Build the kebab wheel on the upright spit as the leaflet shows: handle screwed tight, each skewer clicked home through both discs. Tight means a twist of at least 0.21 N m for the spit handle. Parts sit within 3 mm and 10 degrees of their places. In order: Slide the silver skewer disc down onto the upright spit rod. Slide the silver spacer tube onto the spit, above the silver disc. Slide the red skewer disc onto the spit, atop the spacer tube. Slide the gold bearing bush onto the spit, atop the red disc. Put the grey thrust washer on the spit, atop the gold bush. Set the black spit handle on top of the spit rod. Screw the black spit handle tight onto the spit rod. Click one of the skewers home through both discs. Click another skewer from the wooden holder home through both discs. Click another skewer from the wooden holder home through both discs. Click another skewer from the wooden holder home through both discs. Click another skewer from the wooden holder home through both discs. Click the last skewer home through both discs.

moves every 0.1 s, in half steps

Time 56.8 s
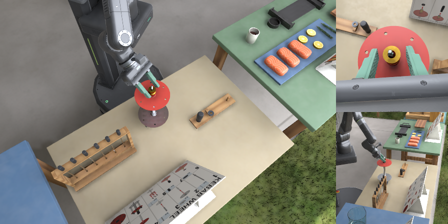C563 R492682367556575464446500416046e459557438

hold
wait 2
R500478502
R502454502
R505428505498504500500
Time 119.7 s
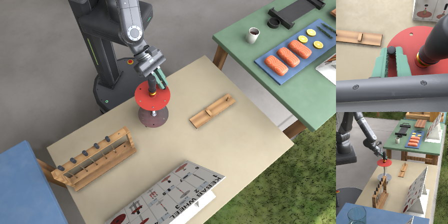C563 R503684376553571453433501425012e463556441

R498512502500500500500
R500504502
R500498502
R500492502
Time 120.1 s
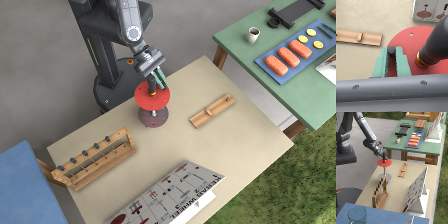C563 R502684376553571453434500425012e463556441

hold
hold
hold
R500492502498502498512
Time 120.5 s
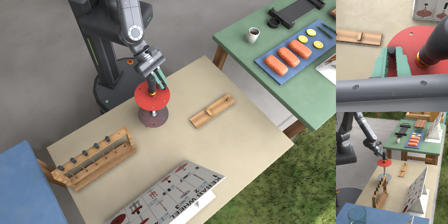C563 R502684375552571454433501426012e463556442

hold
hold
hold
hold
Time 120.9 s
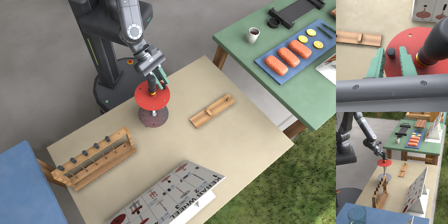C563 R502683375553571453433501426024e463556442

hold
hold
hold
R490484513
R476466525
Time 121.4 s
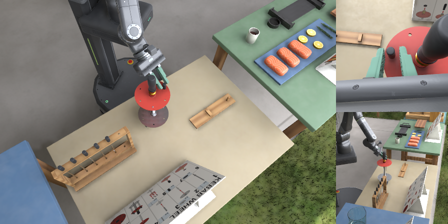C563 R502682376553571453433501426024e462555444

R456446534500502500500
R442434534500506500500
R430432520498510500500
R421442498498514500500
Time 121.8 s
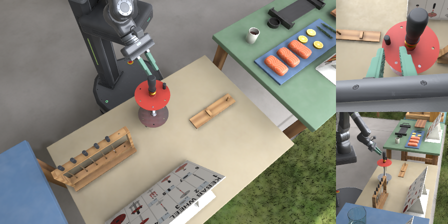C563 R490669382551570450430501429024e456547461

R418462466498516500500
R422482438498516500500
R432502417498512500500
R441516408498510500500
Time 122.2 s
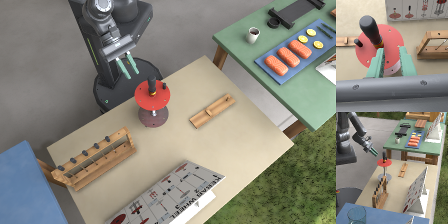C563 R473664370546569444423501437024e451548459

R449524405496508499500
R456528404496504497500
R458532405496504497500
R460536405
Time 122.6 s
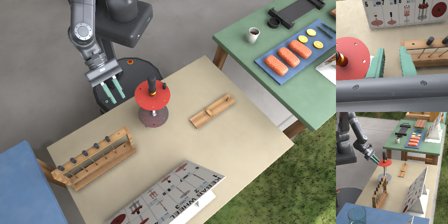C563 R462671348545567441420501440024e446556440

R461540407496502499500
R461544411
R467550422498502500500
R473554437498504500500
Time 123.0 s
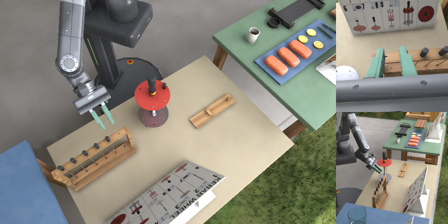C563 R454681329545566440420501440024e442568422

R485554465
R496552489498500500500
R500540500
R500528502
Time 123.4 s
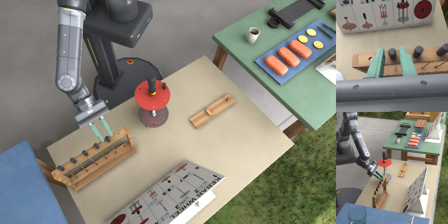C563 R452692324545566439419500441024e439577414

R500514502
hold
hold
R502498502500500500476
hold
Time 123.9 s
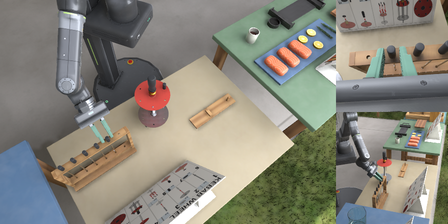C563 R451694324545566439419500441024e439578413

hold
hold
hold
hold
R502494502
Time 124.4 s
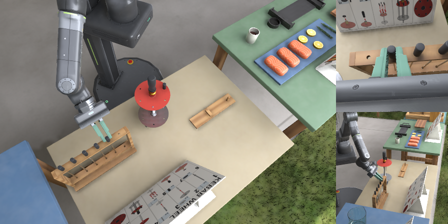C563 R452694324545566439419500441012e439578413

R502478502
R500456502
R500428502
R500408502
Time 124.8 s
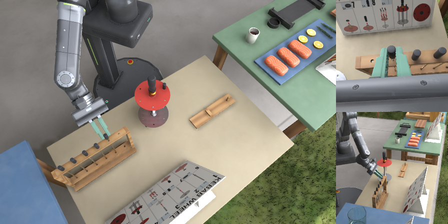C563 R452685324545566439419500441012e440573418

R502396502
R502392502
R500390500
R502392500
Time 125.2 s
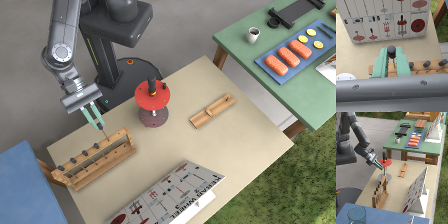C563 R451662324545566439419500441012e443562430

R502392502500498500500
R505394505500492500500
R515402510500480500500
R528416518500470500500
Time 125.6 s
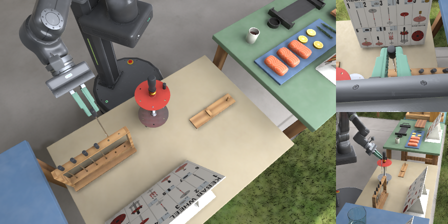C563 R453639325549566443424501435012e445556439

R537436526498464500500
R544454531498462500500
R548466533500462500500
R550474534500462500500
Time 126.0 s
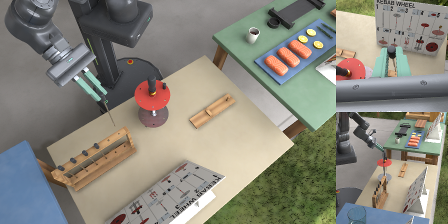C563 R462628331562566458444500417012e445555442

R550480534500462498500
R548486533500462498500
R545492535500462500500
R543494535500462500500
